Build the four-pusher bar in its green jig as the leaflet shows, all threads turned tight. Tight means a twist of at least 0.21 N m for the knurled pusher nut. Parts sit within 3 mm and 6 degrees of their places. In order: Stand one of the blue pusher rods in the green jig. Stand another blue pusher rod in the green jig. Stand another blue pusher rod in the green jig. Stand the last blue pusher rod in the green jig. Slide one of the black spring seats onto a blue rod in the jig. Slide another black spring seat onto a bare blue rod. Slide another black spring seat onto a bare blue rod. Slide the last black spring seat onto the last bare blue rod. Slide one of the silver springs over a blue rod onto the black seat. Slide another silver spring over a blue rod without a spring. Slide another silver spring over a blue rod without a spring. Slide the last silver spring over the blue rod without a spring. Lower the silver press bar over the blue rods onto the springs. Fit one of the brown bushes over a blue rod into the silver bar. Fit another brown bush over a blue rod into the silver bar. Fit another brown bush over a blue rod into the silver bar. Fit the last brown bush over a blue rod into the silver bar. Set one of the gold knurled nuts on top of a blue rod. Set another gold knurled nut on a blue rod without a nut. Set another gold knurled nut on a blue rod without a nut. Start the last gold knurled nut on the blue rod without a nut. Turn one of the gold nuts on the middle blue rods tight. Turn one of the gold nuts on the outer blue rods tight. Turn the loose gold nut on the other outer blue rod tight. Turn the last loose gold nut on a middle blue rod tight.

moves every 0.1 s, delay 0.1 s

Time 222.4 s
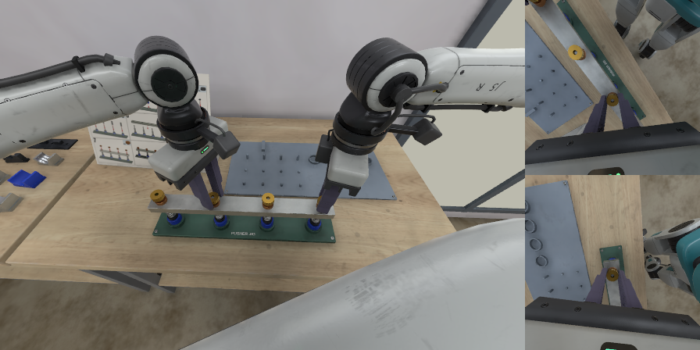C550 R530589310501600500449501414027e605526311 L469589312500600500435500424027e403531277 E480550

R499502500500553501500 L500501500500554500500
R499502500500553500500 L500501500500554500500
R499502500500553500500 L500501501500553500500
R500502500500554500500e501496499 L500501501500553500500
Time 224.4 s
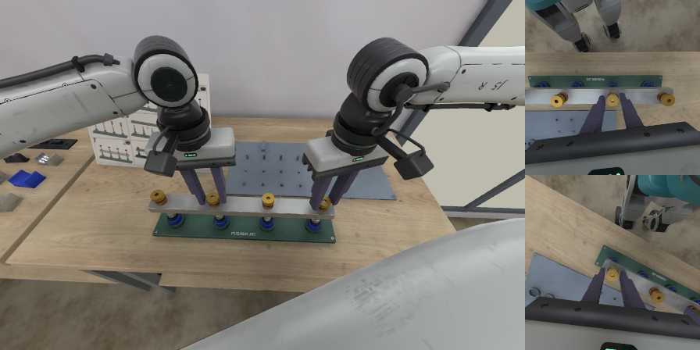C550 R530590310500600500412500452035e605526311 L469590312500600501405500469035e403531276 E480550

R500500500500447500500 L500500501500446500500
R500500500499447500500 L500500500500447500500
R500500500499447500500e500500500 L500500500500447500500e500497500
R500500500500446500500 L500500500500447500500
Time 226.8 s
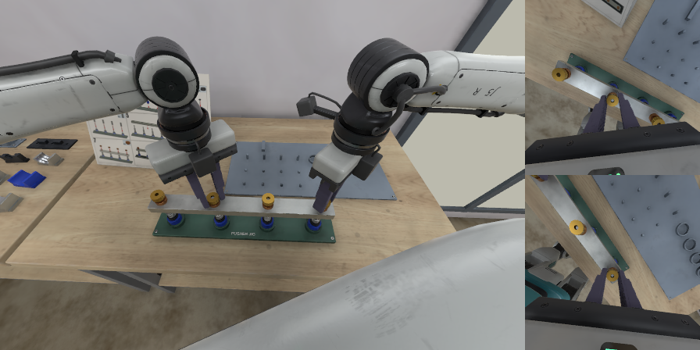C550 R530589310500600500571500571027e605529311 L469590312500600500582500557027e403525276 E480550

hold
R500501500500504499500 L500500500500504500500
R500501500500523499500 L500500500500522500500
R500502500500543500500 L500501500500542500500
R500502500500551500500 L500501500500552500500
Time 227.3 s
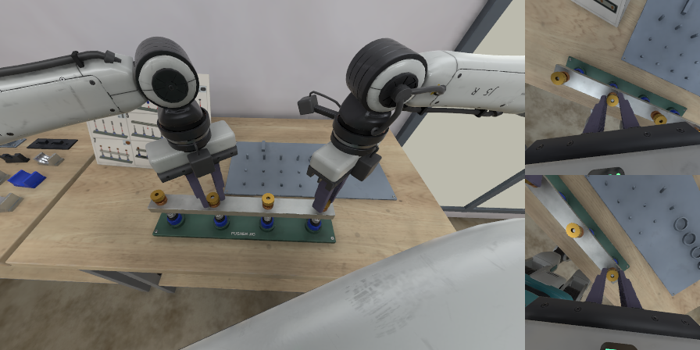C550 R530589310500600500586500552027e605529312 L469590312500600500593500536027e403527276 E480550

R500502500500553500500e499497500 L500501500500553500500
R500502500500554500500 L500501500500553500500
R500502500500554500500 L500501500500554500500
R500502500499554500500e501497499 L500501500500554501500e502501501
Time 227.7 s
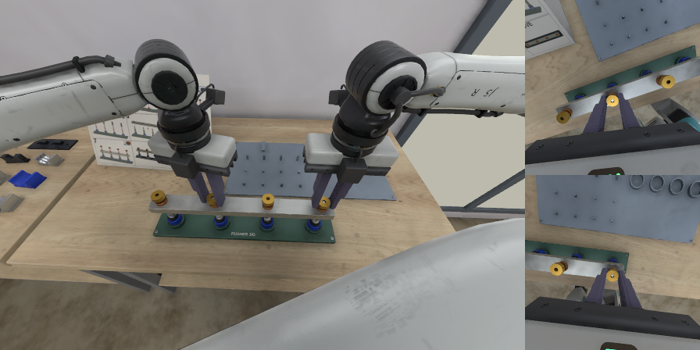C550 R530590310500600501597500474027e605529312 L469590312500600501590500457027e402529276 E480550

R500502500499554500500 L500501500500553501500
R500502499500554500500 L500501500500553501500
R499502499500554500500 L500501500500553500500
R499502500500554500500 L500501500500553500500e500501500
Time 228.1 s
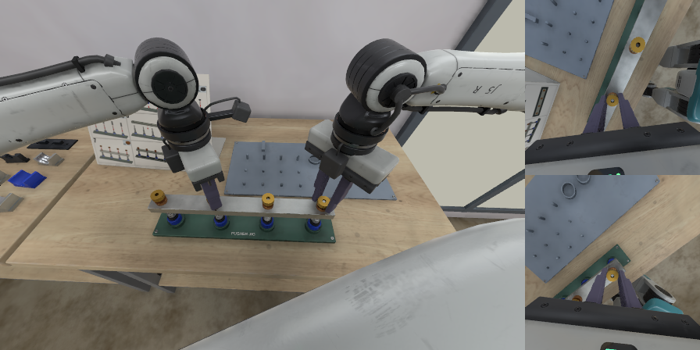C550 R530590310500600500548500412027e605528312 L469590312500600500531500405027e403530276 E480550

R499502500500554501500e500498499 L500501500500554501500
R499502500500554501500 L500501500500554501500
R499502500500553501500 L500501500500553500500
R499502500500553501500e501497498 L500501500499553500500
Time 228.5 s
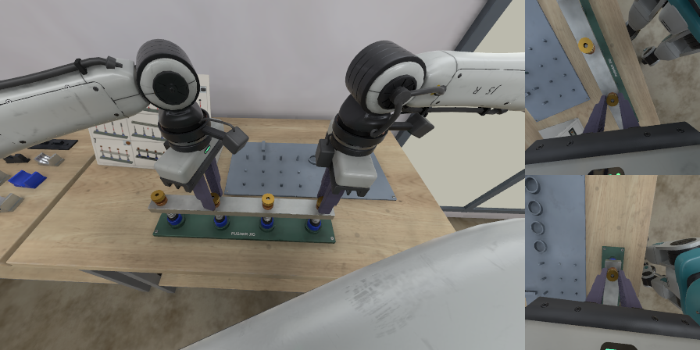C550 R530590310501600500469500405027e605527312 L469590312500600501452500412027e403531277 E480550

R499502500500554500500 L500501500499554500500
R499502500500554500500 L500501500500554500500
R499502500500554501500 L500501500500553500500e500501500
R499502500500554501500 L500501500500553500500
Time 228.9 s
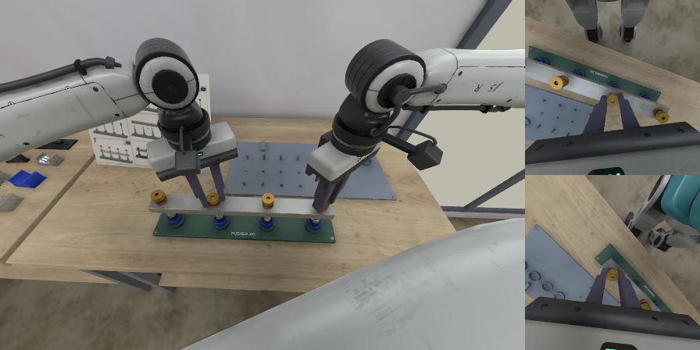C550 R530590310501600500410501457027e605526311 L469590312500600500403500475027e403532277 E480550

R499502501500554500500e500496500 L500501500500553500500
R499502501500554500500 L500501501500553500500
R500502501500550501500 L500501501500550500500
R500502500500531501500 L500501500500531501500
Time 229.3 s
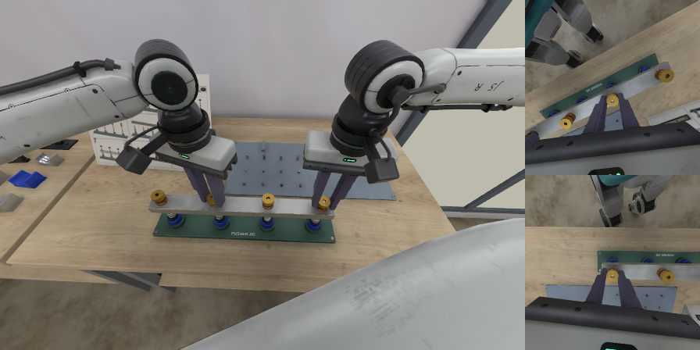C550 R530590310501600500407501535027e605525311 L469590312500600500415500552027e403533277 E480550

R499502501500512500500 L500501500500511501500
hold
R500502501
R500502500501500501510 L500501501500499500510
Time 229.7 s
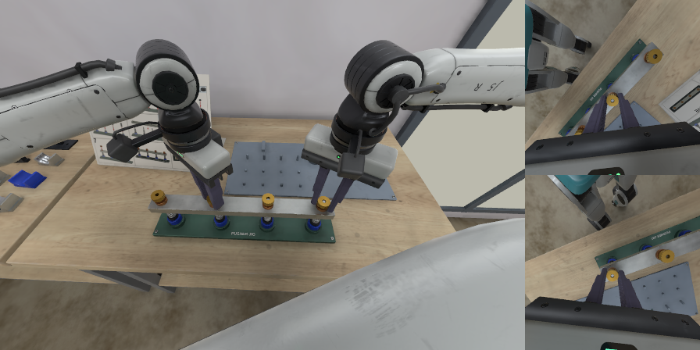C550 R530590310501600499415501553027e605525311 L469590312500600500426500567027e403533277 E480550

R500501500501499501508 L500500501500499500508
R500501501500496500500 L500500500500496500500
R500501501500477500500 L500500500500477500500e500497500
R500500501500457500500 L500499500500457500500
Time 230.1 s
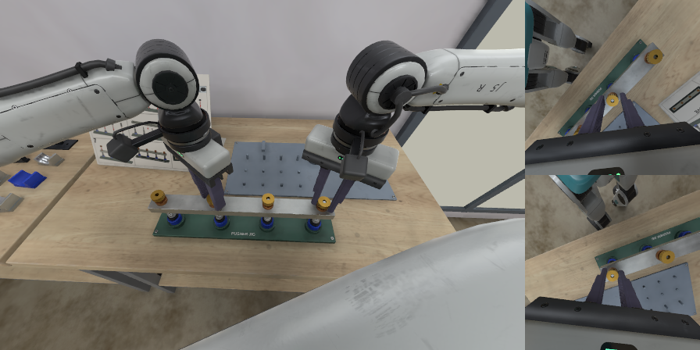C550 R530590310500600500411500546037e605525311 L469590312500600500421500562035e403533277 E480550

R500500500500449500500 L500499500500448500500
R500500500500447501500 L500500500500447500500e499497499
R500500500500446501500e500500498 L500501501500447500500
R500500500500447500500 L500500501500447500500
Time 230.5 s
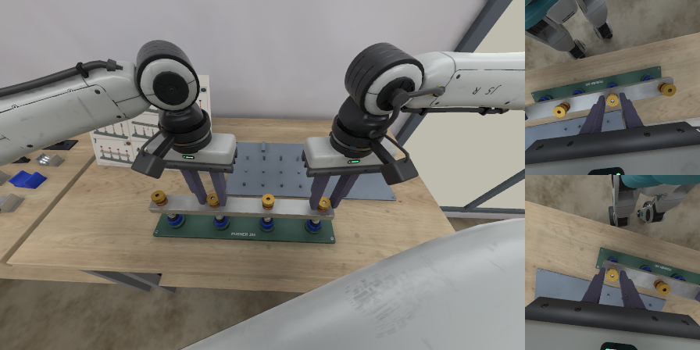C550 R530590310500600500404500471035e605526311 L469589312500600500401500489035e403530277 E480550

R499500500500447500500 L500499500501447500500
R500500500500447500500 L500501499500446500500
R500500500500447500500 L500500500500446500500
R500500500500446500500e500500500 L500500500500447500500e500496500
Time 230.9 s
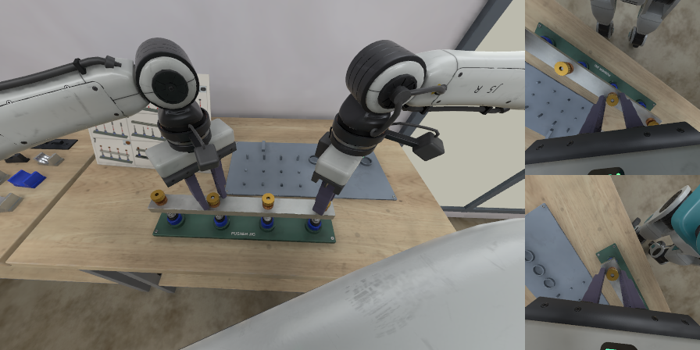C550 R530590310500600500455500411035e605527311 L469590312500600500440500420035e403531277 E480550

R500500500500446500500 L500500500500447500500
R500500500500447500500 L500500500500447500500
R500501500500447500500 L500500500500447500500
R500500500500447500500e500500500 L500500500500447500500e499495499
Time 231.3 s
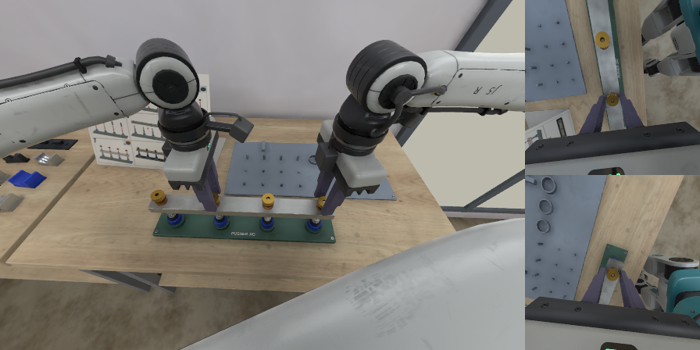C550 R530590310500600500534500406035e605528311 L469590312500600500517500401035e403530277 E480550

R500500500500447500500 L500500500500446500500
R500500500500447500500 L500500500500446500500
R500500500500447500500 L500500500500447500500
R500500500500446500500e499500500 L500500500500447500500e499495499
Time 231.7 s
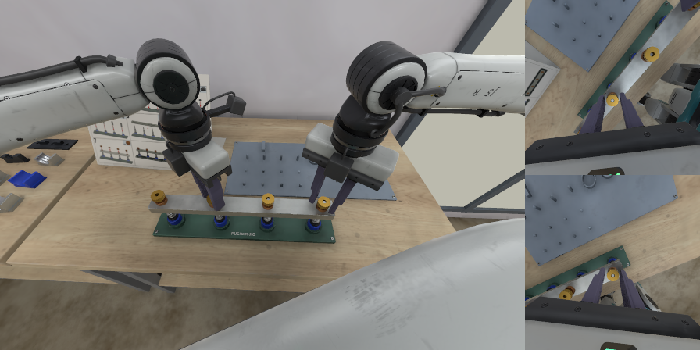C550 R530590310500600500592500460035e605529311 L469590312500600500583500445035e403529276 E480550

R500500500500446500500 L500500500500447500500
R500500500500447500500 L500500500501447500500
R500500500500447500500 L500500500501447499500
R500500500500450500500 L500500500500450499500e499496499
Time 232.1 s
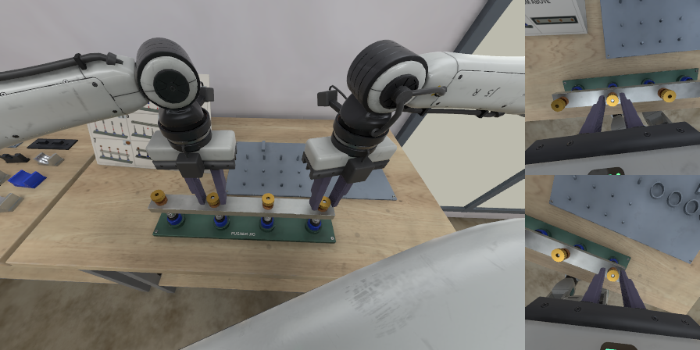C550 R530590310500600500592500539035e605530311 L469590312500600501597500522035e403527276 E480550

R500500500500469499500 L500500500499469500500
L500500500500489500500
R500500500500499500500
R500500500
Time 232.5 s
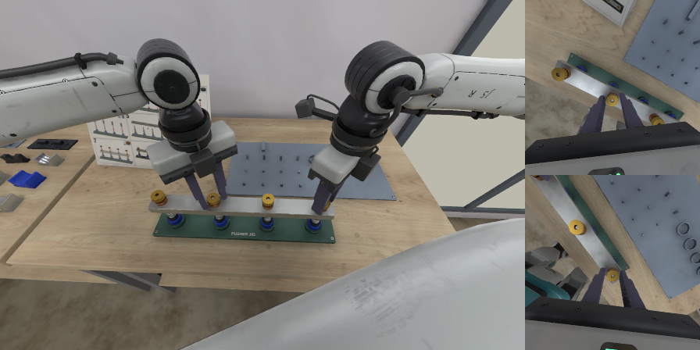C550 R530590310500600500571500571035e604530312 L469590312500600500582500557035e403526276 E480550

hold
R500500500500500500478 L500500500500501500478
R500500500
L500500500500500500500
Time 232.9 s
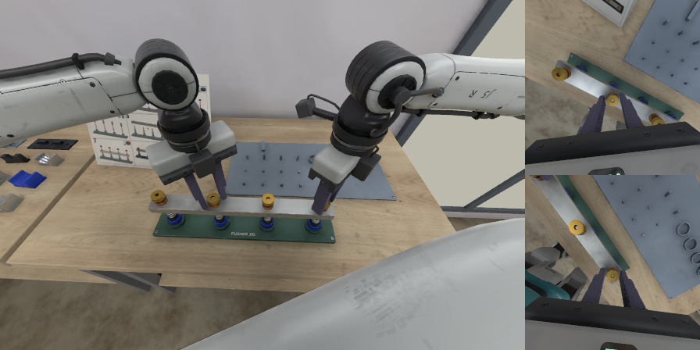C550 R530590310500600500571500571035e605530312 L469590312500600500582500557035e402526276 E480550

hold
hold
hold
R500500500500504500500 L500500500500504500500
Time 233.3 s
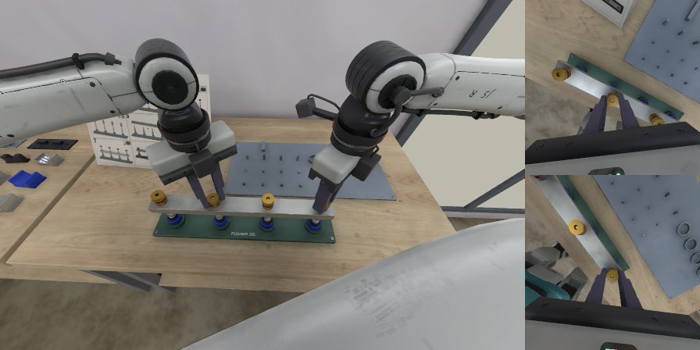C550 R530590310500600500571500571027e605530312 L469590312500600500582500557027e403526276 E480550

R500501500500523500500 L500501500500522500500
R500502500500543500500e500496499 L500502500500542500500
R500502500500551500500 L500502500500552500500
R500502500500553500500 L500502500500554500500
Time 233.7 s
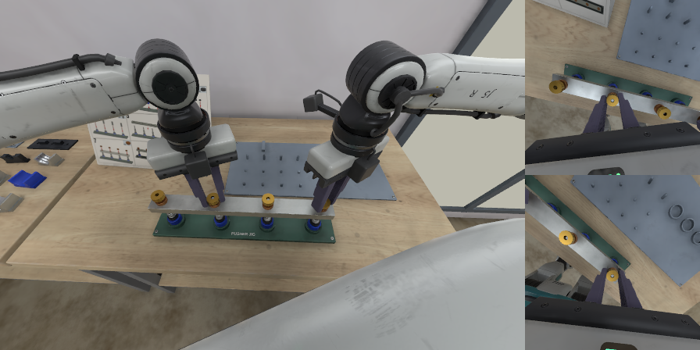C550 R530590310500600500594500534027e605529312 L469590312500600501599500517027e402528276 E480550

R500502500500554500500 L500502500500554501500e500501500
R500502500500554500500 L500502500500553501500
R500502500500554500500e501496499 L500502500500553501500
R500502500500553500500 L500502500499554501500
